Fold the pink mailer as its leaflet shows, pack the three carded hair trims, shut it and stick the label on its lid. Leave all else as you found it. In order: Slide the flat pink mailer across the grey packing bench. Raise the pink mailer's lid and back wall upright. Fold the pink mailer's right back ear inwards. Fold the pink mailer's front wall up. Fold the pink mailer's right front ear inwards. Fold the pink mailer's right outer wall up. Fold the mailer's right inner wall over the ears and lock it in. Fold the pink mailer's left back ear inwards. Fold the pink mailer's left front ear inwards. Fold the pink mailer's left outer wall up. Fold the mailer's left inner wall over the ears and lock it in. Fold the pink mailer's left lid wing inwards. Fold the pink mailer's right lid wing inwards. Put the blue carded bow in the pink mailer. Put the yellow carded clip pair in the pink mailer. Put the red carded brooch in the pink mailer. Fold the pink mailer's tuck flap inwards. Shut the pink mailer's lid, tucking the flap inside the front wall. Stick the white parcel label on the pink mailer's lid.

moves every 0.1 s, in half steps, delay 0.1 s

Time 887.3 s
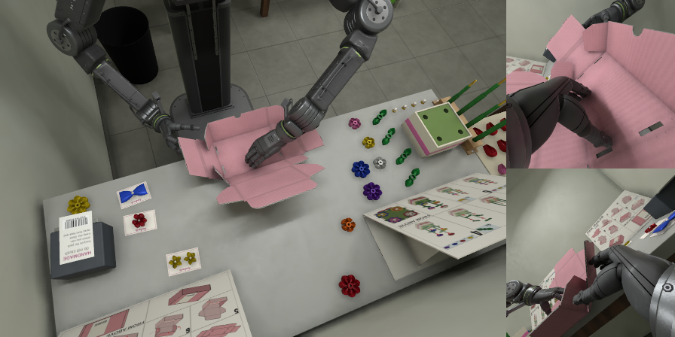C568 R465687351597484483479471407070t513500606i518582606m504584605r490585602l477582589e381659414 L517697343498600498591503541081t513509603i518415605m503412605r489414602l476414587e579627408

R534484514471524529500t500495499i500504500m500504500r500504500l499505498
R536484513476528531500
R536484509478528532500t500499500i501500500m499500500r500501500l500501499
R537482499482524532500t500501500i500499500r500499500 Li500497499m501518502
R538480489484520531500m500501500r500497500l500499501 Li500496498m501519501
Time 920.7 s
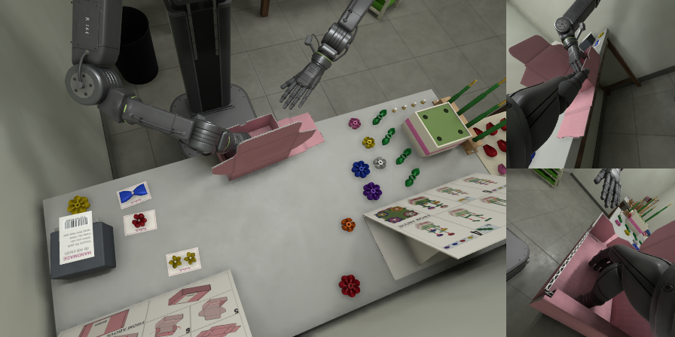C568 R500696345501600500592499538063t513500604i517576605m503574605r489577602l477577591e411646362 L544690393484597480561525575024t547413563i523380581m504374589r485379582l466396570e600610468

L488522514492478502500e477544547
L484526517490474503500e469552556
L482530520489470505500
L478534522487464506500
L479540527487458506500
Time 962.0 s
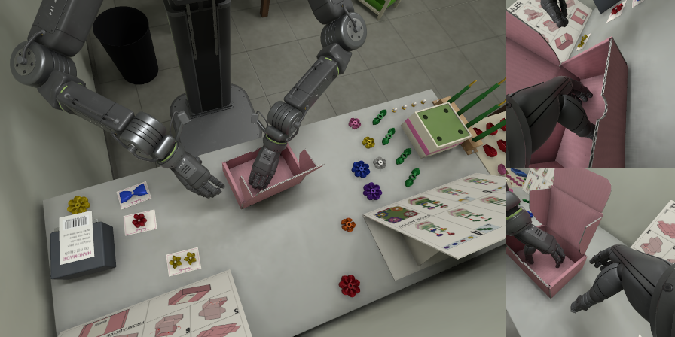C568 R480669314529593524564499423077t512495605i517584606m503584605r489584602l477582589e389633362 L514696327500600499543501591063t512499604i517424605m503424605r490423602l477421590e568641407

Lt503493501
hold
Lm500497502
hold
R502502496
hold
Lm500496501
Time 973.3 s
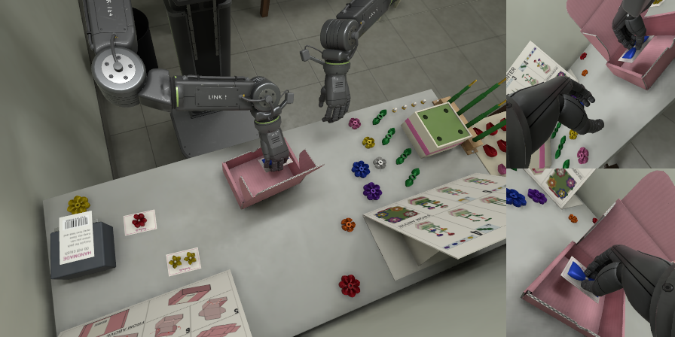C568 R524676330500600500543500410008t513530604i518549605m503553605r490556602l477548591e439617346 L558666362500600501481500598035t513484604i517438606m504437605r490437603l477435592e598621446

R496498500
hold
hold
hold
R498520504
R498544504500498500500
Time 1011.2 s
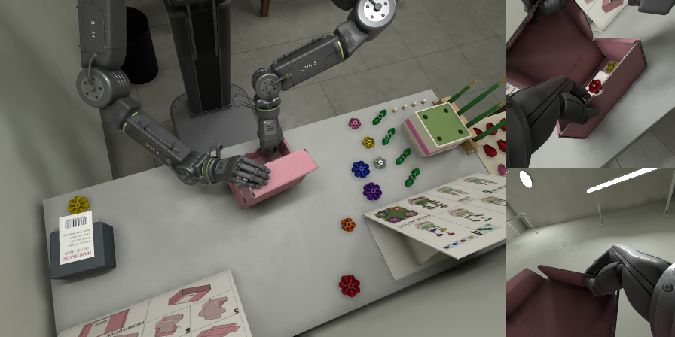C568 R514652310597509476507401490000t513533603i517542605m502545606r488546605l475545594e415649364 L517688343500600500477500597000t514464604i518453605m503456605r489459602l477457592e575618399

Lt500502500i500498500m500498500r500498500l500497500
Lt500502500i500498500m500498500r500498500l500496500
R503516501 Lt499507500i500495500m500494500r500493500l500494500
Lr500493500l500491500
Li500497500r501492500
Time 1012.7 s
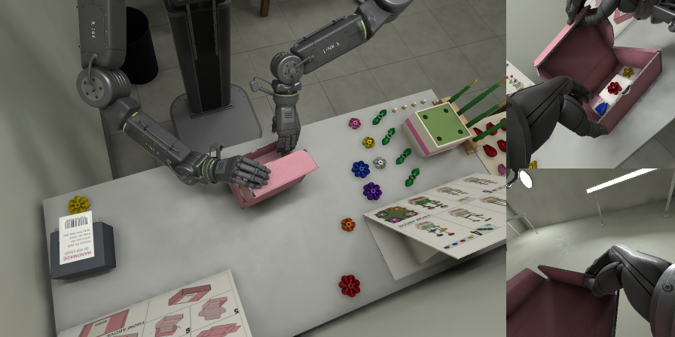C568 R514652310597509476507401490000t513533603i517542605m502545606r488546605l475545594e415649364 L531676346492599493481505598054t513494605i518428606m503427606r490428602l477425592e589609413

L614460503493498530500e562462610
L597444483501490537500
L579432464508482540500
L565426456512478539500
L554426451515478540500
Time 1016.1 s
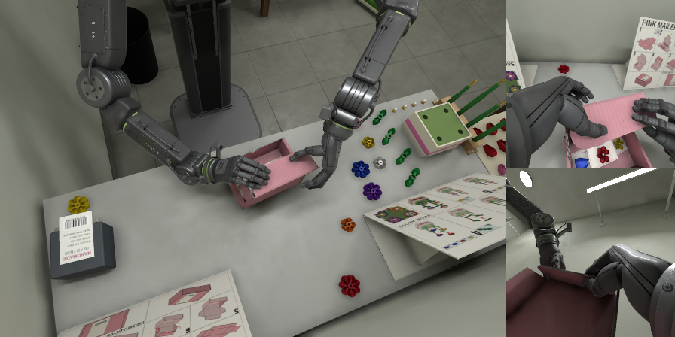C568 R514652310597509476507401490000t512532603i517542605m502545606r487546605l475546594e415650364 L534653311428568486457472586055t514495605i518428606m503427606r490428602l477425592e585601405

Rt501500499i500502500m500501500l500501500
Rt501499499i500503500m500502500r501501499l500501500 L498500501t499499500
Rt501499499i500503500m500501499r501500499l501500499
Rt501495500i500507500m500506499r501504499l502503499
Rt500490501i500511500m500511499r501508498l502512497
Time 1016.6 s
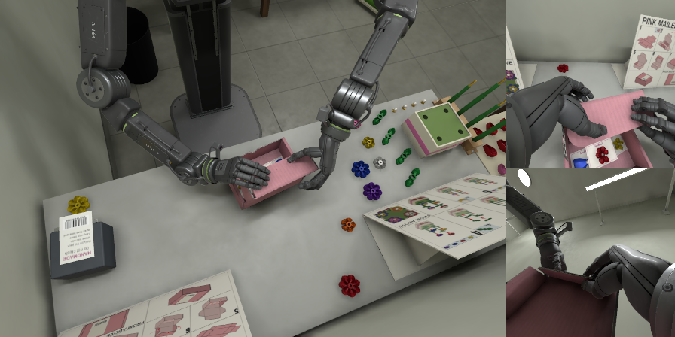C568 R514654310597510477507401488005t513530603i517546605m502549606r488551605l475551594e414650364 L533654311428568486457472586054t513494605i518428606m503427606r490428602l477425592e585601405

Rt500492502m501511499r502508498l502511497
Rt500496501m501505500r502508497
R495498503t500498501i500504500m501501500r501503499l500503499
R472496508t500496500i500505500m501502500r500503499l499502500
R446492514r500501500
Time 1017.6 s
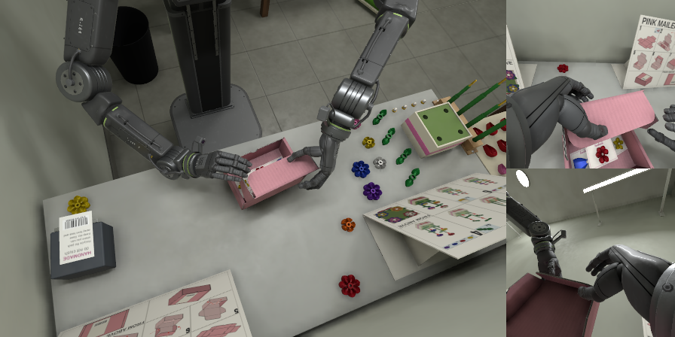C568 R499652313597511477508401486030t513518604i518560605m503561605r490561602l477563591e398648369 L533654311428568486457472586055t514495604i518428606m503427606r490428602l477425592e585601405

R423502481517512525500 L499500503499500498500t498494501i500502500m500503500r500503500l500502500
R430504470521516531500 L493502516488500491500t499493501i500504500m500505500r500505500l500504500
R435506462523518535500 L486502532475500485500l500504500
R438506460523518535500 L479504543464500482500i500505500m500505500r500505500l500504500e527514537
R440508459525520537500 L475504548458502481500i500505500m500505500r500504500l500504500
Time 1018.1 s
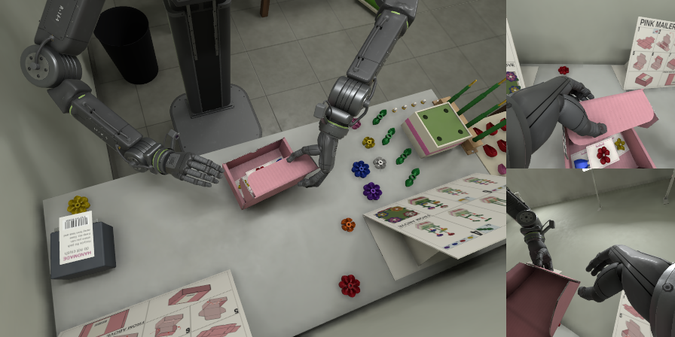C568 R485654309591530471523406474030t513518604i518560605m503561605r490561602l477563591e385641371 L533654313431570482456478587048t514491605i518431606m503431606r490432602l477429592e586600407

R443508460523520535500 L474506546457502479500t498496500l500504500
R446506460522518533500 L478508544457502479500
R460504473515512524500 L479510543455500480500t498500500
R477502486508506514500 L479512543455500480500t499490498i500506499m500503499r500506500l500506500
L480518540455500480500t500481496i499511498m500506498l500506500
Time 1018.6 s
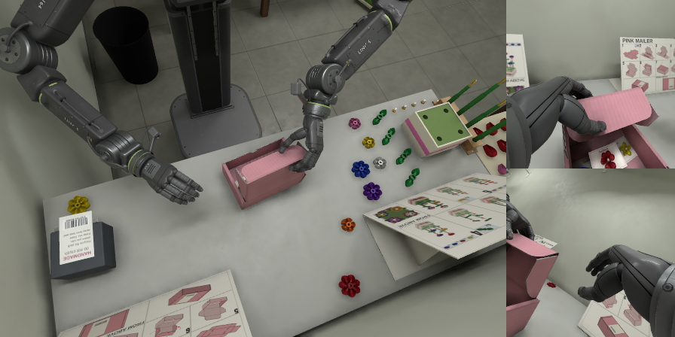C568 R472656300577555467539419456030t513518604i518561605m503561605r490561602l477563591e376632372 L528655321441571462456511589041t514489605i518436606m503436606r490435602l477434592e591612416

L482522539455500480500t500478495i499512497m500507498r500503499e490578541
L482526536457500479500t499487497i500507498m500504499r500503499
L483526538457500479500t498495499i500507499m500505500l500505500
L482528539457500479500t497501501i500505500m500503500r500500501l500505500
L482530536457500479500t497503501i500503500
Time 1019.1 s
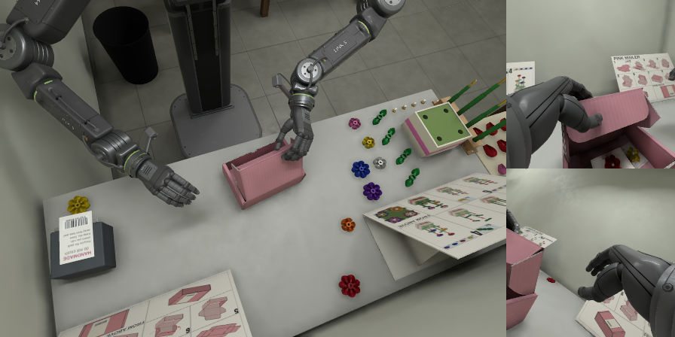C568 R471657300575557468541421454030t513518604i518561605m503561605r490561602l477563591e376631372 L525660329452563439461547579023t515476603i518441605m503441605r489440602l477441592e589631427

L484534535458500481500t497503501m500501500l500501500
L485536533457500479500t497503500i500501500r500501500e472560531
L485540530457500479500t497503500i500499500e471554525
L486540527458500481500t497503500
L491530520471500487500m500499500
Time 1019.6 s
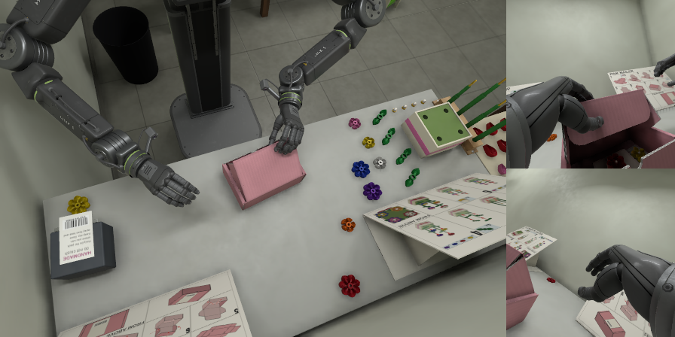C568 R471657300575557468541421454030t513518604i518561605m503561605r490561602l477563591e376631372 L522665334460551424469571563027t515481604i518442605m503442605r489440602l477443592e585641432

Lt498502500r500501500
L499506505493500497500
hold
hold
hold
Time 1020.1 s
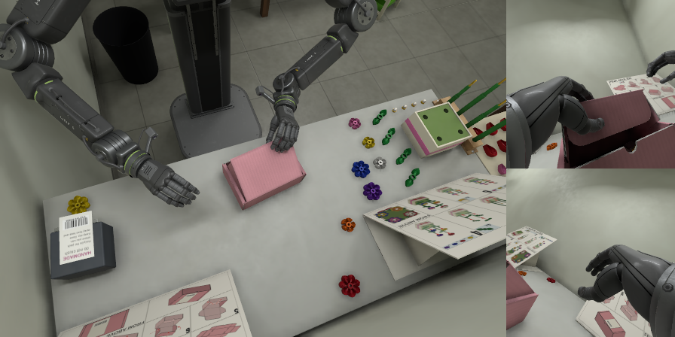C568 R471657300575557468541421454030t513518604i518561605m503561605r490561602l477563591e376631372 L521669336463543418474580553030t514484604i518441605m503441605r489441602l477442592e582645434

hold
hold
R502498503
R505498504
hold
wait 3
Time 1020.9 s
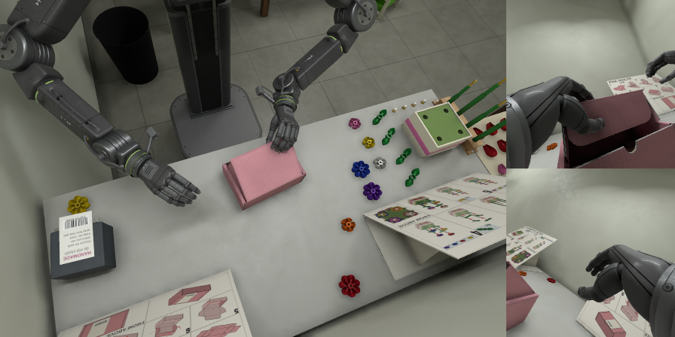C568 R472657300575557468541421454030t513518604i518561605m503561605r490561602l477563591e376631372 L521669336463543418474580553030t514484604i518441605m503441605r489441602l477442592e582645434

L498514508487500494500
R492500502500502500500 L495526515474500488500
R461504505500512504500 L493534516466500483500i500499500l500499500
R421508508498524508500 L491530512470500485500t498498500l500501500
R392512511497532511500 L493522511486500492500t499492500i500503500m500502500r500504500
R382514513497536511500 L493514511504498500500t499486498i500507499m500503499r500503499
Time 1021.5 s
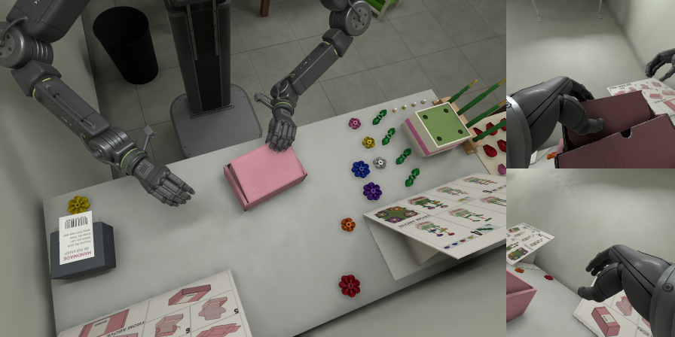C568 R464658300571559462539422451030t513518604i518561605m503561605r490561602l477563591e371633380 L520674338466531411481590539031t514484604i518440605m503440605r489441603l476442592e578649433

R379514513497536511500 L495510510524496509500m500504499
R378514511497536511500 L496506512534494514500t499494499i500502500m500501500r500502499
R378514511497536511500 L496504512541494517500t499502500i500499500m500499500r500501500l500501500
R377516509498538513500 L494502513544494518500t500504500m500500501e515488510
R377520509497538514500 L494500513545494517500t500504500i500497500m500499500r500501500l500501500e517482501
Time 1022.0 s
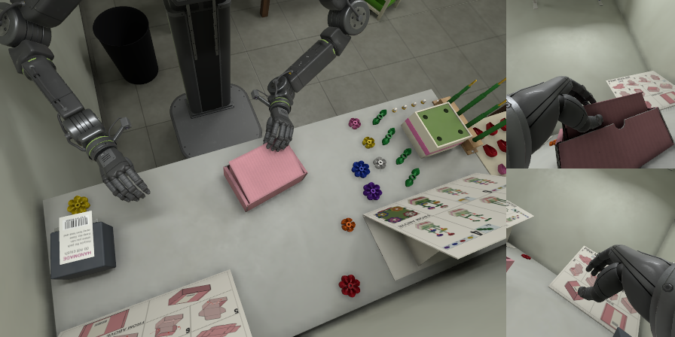C568 R439661302554563445531424443030t513518604i518561605m503561605r490561602l477563591e365639400 L519676340466545417473580554025t515480604i518444605m503442605r489441603l476441592e579649437

R377526509497538514500 L494500513545494517500i500498500
R380536510496538512500 L492506514539496514500m500499500r501500500l500500499
R384544509497538511500 L492512514531496509500t500503500i500497500m500497500r500498500l500498500
R389552509497538511500 L492520514521496504500t499509500i500491500m500491500r500490500l501491500
R394558506499534510500 L492524514514496501500i500489500m500490500r500489499l500486500
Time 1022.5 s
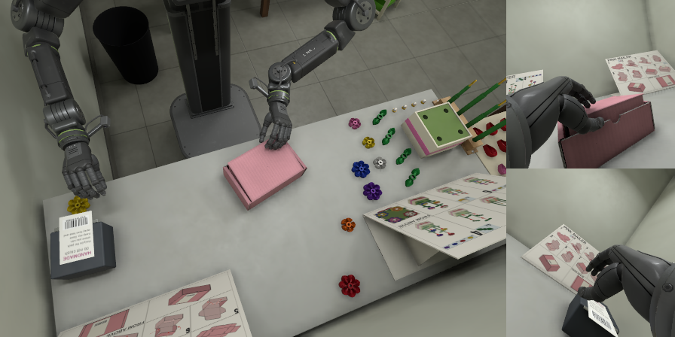C568 R413667303532566432522425438030t513518604i518561605m503561605r490561602l477563591e368647417 L517678343463563431464558573031t515483604i518440605m503440605r490438603l476440592e582646436

R408562499499526510500 L496530512510494497500m500492500r500489499l500487499
R428558490499516505500 L496532509506494494500t499503500r500492499l501489498
R456540489 L499526505r500496499l501498499
R480520494 L499512503l500502500
L501490502r499501500
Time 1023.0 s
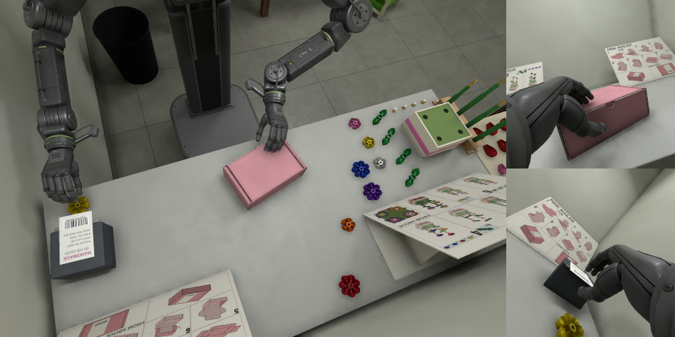C568 R397678302519567428517425436030t513518604i518561605m503561605r490561602l477563591e369648418 L516683345467568434463555575049t513491604i518430605m503430605r490424602l477424591e580648436

L502472503t499496500i500503500r499502500l500504501
L504454507499500498500t500490500i500509500r500509501l500509500e516480495
L507444508499502498500t500488500i500512500r500513501l500513500e523472495
L528446500501510495500t500489500i500512500r500513501l500511500e538454501
L550452486502520492500t500491500i500510500r500512500l500510500e550438505
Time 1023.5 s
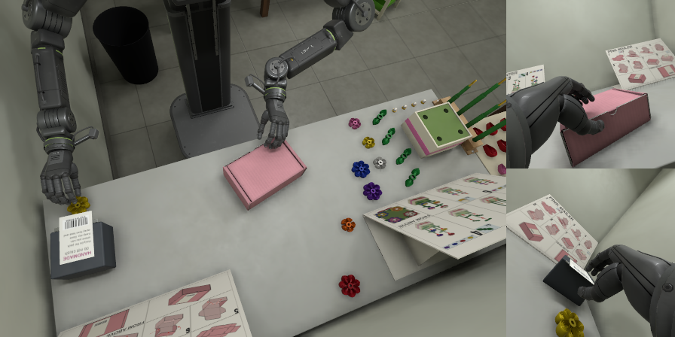C568 R396679302519567428516425435030t513518604i518561605m503561605r490561602l477563591e369648418 L517677346468568434464555575035t513482604i518439605m503430605r490434602l477437592e583644436

L573466470504530488500t500498500i500501500m500503500r500504500l500501500e556424508
L586476460506534487500t501485496i499506498m500509499r500503500l499500500e552422508
L592484456507538484500t500499500i500502500m500505500r500504500l500502500e543424505
L594486455507538484500t500499501m500508500r500506500l500504500e535430500
L594486455507540484500m500510500
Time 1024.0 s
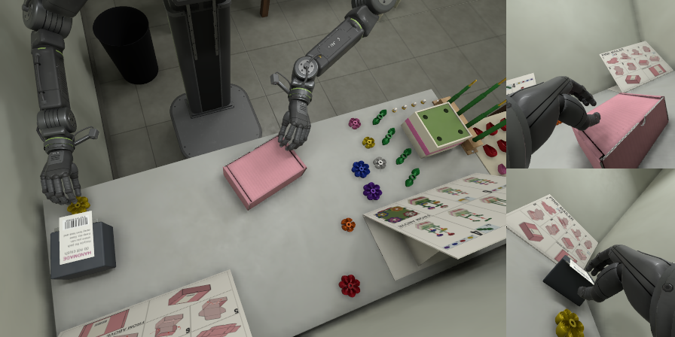C568 R396679302519567428516425435030t513518604i518561605m503561605r490561602l477563591e369648418 L532671339461574445486555583017t513471603i517448604m503436605r489443602l477443592e593629437

L594486455507540484500t501493498i500503499m500503500r500501500l500501500
L594486455507540484500t503475489i499513495m500506498r500501500l500501500
L589486458507536484500t500501500i500500501m500503500
L562488472504526488500i500496502
Lm500503501
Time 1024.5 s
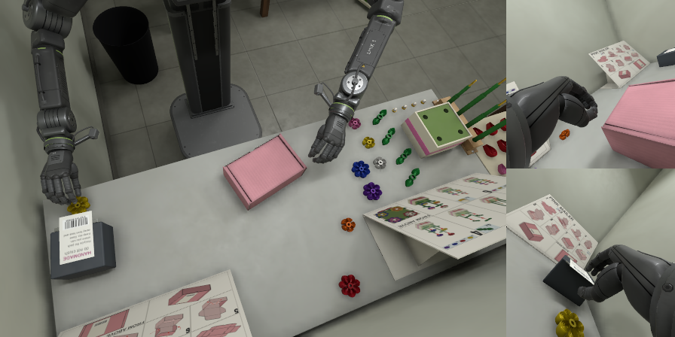C568 R396679302519567428516425435030t513518604i518561605m503561605r490561602l477563591e369648418 L551669329456581460516551585003t514464601i517451604m503445604r489447602l477445592e595620432

hold
L501500502
hold
hold
hold
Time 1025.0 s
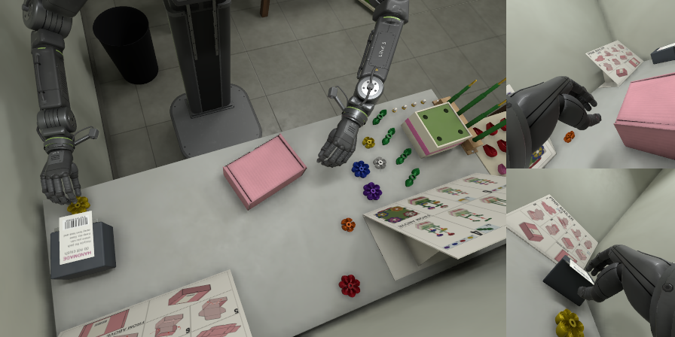C568 R396679302519567428516425435030t513518604i518561605m503561605r490561602l477563591e369648418 L554668328456582462520550584014t513474604i518447606m503447605r489447602l477446592e595620431

L499498503
R500498500
R501500490
R505502478
R507504470
R508504467
R509502469
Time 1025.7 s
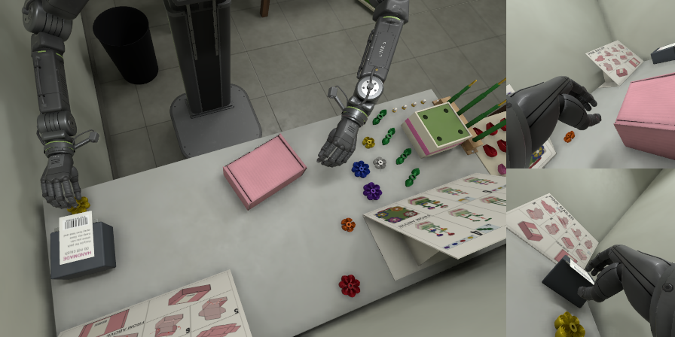C568 R397679299519567428516425435030t513518604i518561605m503561605r490561602l477563591e369648415 L554668328456582462520550584014t513474604i518447606m503447605r489447602l477446592e595620431

R509502469
R509504469
R507502470500502500500
R505502478
hold
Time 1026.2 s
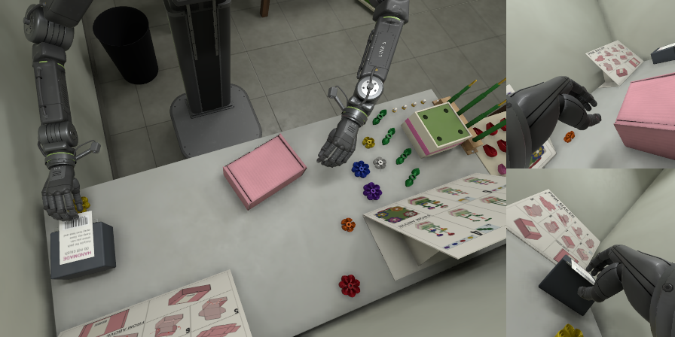C568 R399680291519567428516425435030t513518604i518561605m503561605r490561602l477563591e372650407 L554668328456582462520550584014t513474604i518447606m503447605r489447602l477446592e595620432

hold
Rt500503500i500498500m500498500r500498500l500496501
Rt500505500i500496500m500496500r500496500l500494501
Rt500505500i500496500m500496500r500496500
Rt500505500i500496500m500496500r500496500l500495500
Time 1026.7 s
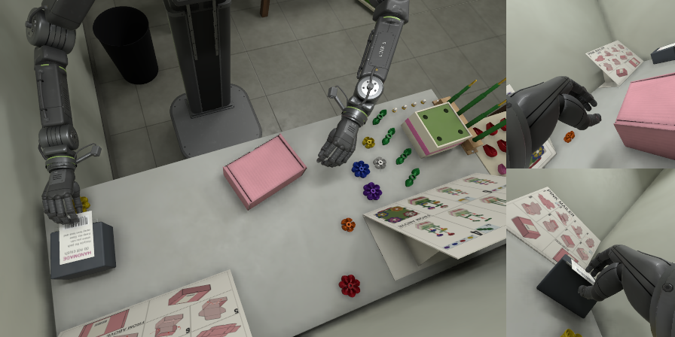C568 R399680290518567428516426435025t513521604i517558605m503559605r490559602l477559592e372650407 L554668328456582462520550584014t513474604i518447606m503447605r489447602l477446592e595620432

Rt500504500i500496500m500496500r500496500l500494500
Rt500504500i500496500m500496500r500496500l500494500
Rt500504500i500496500m500496500r500496500l500494500
Rt500504500i500496500m500496500r500496500l500494500
Rt500504500i500496500m500496500r500496500l500494500
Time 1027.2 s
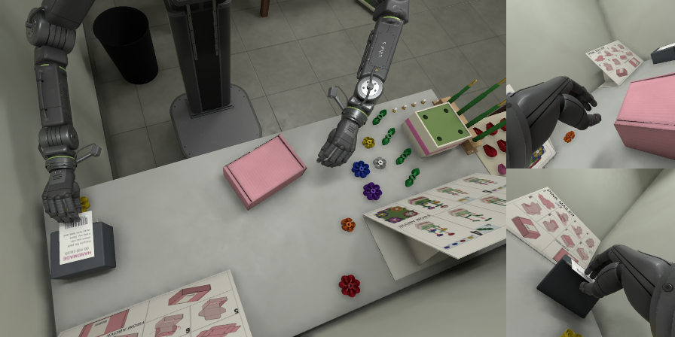C568 R399680290518567428516426435013t513527604i517552605m503553605r490553602l477551592e372650407 L554668328456582462520550584014t513474604i518447606m503447605r489447602l477446592e595620432

Rt500504500i500495500m500496500r500496500l500494500
Rt500504500i500495500m500496500r500496500
Rt500504500i500495500m500495500r500496500
Rt500505500i500500499m500501500r500496500
Rt500503499i500498499m500499499r500495500
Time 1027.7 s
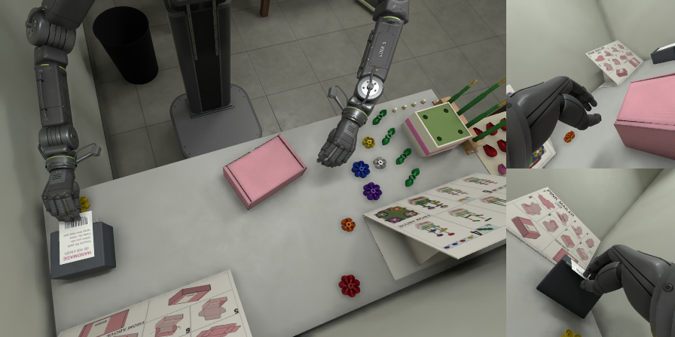C568 R399680290518567428516425435006t513530605i518547606m503549606r490547602l477544592e372650407 L554668328456582462520550584014t513474604i518447606m503447605r489447602l477446592e595620432

Rt500507498i500496499m500498499r500495500
Rt501509496i500494498m500497499r500499500
R500498500t501509497i500495499r500499499
R500492500t501509497m500498499r500498499l500499500
R499482498m500497499r500499499
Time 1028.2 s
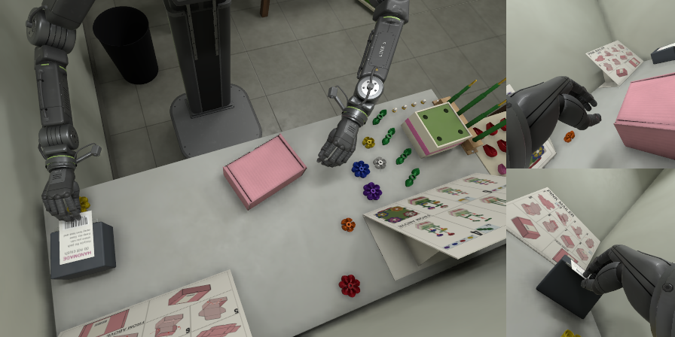C568 R399680290518567428516425435002t513532604i518546605m503548605r490545602l477544592e372650407 L554668328456582462520550584014t513474604i518447606m503447605r489447602l477446592e595620431

R501474497t501509497i499495498
R501468497t501509497i499494497r500499500
R502466496t500508497i499493497m500498499r500499500
R501462497t500508497r501498499
R501460495m500498499r500499500
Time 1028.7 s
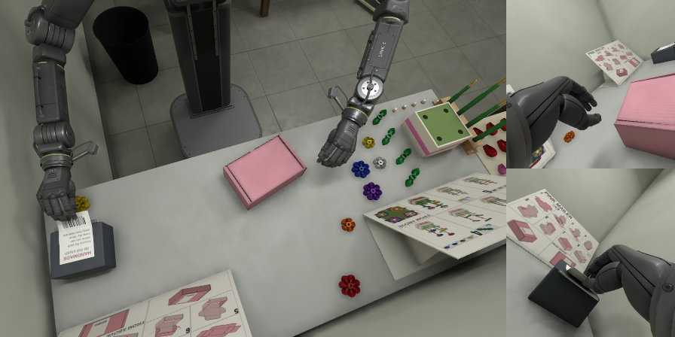C568 R399674289518567428516426435000t513535603i517545605m503546604r490544602l477543592e372650407 L554668328456582462520550584014t513474604i518447606m503447605r489447602l477446592e595620432

R501458495
R502454492
R502450492i500493498r500499500
R504440491
R504430491m501497499
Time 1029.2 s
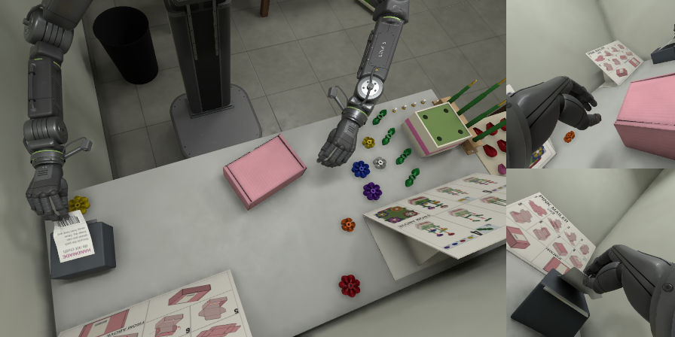C568 R400664287519567428516426435000t513536603i518544605m503546604r489543602l477543592e371649406 L554668328456582462520550584014t513474604i518447606m503447605r489447602l477446592e595620432

R504424491
R502426492e500496484
R501446495e502498487
Re502500492
hold
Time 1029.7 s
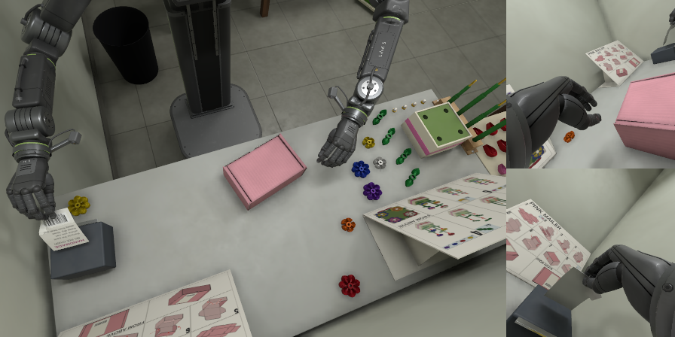C568 R400652285519567428516426435000t513536603i518544605m504546605r489543602l477543592e371648404 L554668328456582462520550584014t513474604i518447606m503447605r489447602l477446592e595620432

hold
R499498503
hold
R521498511498496501500
R559498525498492501500
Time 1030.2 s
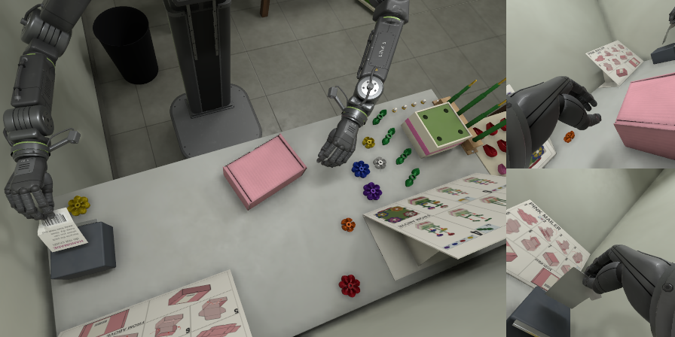C568 R400652285519567428516426435000t513536603i518544605m504546605r489543602l477543592e371648404 L554668328456582462520550584014t513474604i518447606m503447605r489447602l477446592e595620432

R596498538497486502500
R617496546497484502500
R622494547497482502500
R623496549496482500500
R621496548496482500500t501506498i499493497r500499500
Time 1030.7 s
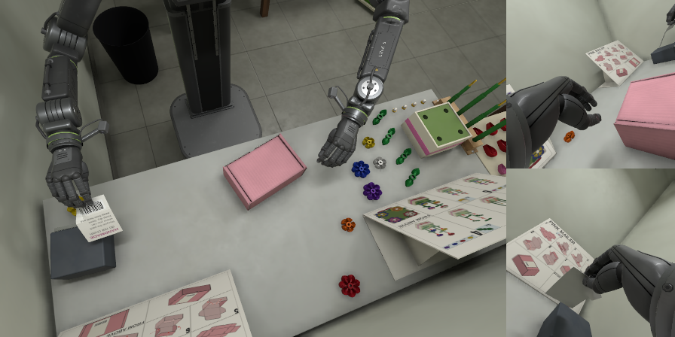C568 R423651294525566429524424439000t513536603i518544605m504546605r489543602l477543592e381658407 L554668328456582462520550584014t513474604i518447606m503447605r489447602l477446592e595620432

R621496548496482500500
R622496547496484500500
R622498547496484500500
R620500547498484501500
R611500545498484501500
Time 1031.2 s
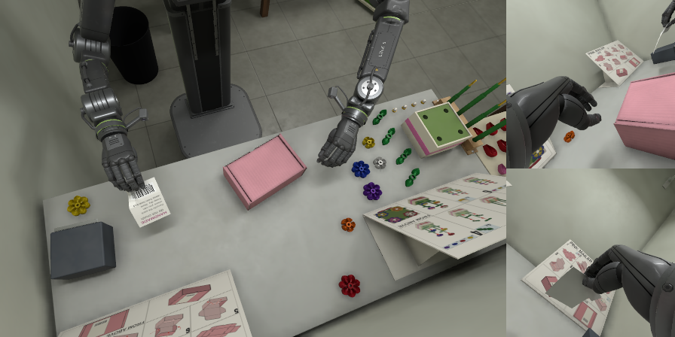C568 R446651302532564430530423444000t513535604i517544605m504545604r489542602l477543592e391665408 L554668328456582462520550584014t513474604i518447606m503447605r489447602l477446592e595620432

R602504541498486501500
R593504537497488499500
R589506535497490499500
R586506534498490501500e567520513
R585508535498492501500e567516513
